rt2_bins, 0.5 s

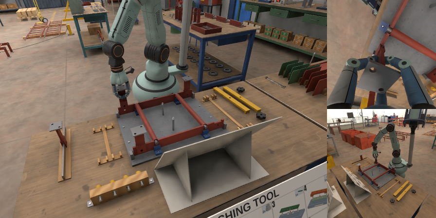R 176 -274 142, 0 0 -100, 100 -4 0, 3, tips 0 -16 145, 7 2 143, -5 3 144. Base. Camera 1073 -369 676, -76 27 -58, 36 93 -4

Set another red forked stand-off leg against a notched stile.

0 128 128 118 128 128 128 241 128 128 128 128 128 128 128 128 128 128 128 128
